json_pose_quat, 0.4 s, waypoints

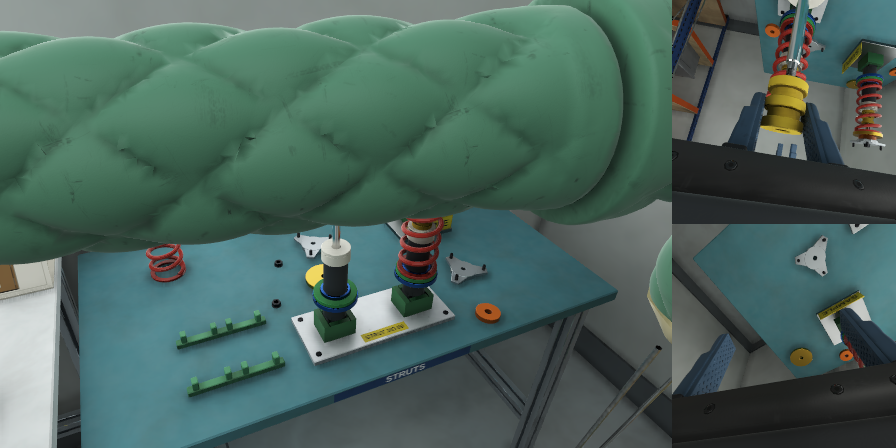R 627 -73 381, 0 0 -100, 25 97 0, 106. L 543 373 368, -1 -71 -70, 100 0 -1, 37. Camera -136 605 744, 79 -27 -55, -31 -95 2
{"right": {"position": [0.627, -0.073, 0.381], "rotation": [0.001, -0.128, -0.992, 0.001], "gripper": 0.106}, "left": {"position": [0.543, 0.373, 0.368], "rotation": [0.270, 0.652, 0.653, -0.274], "gripper": 0.037}}

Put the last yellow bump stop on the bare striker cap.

{"left": {"position": [0.543, 0.373, 0.358], "gripper": 0.027}}
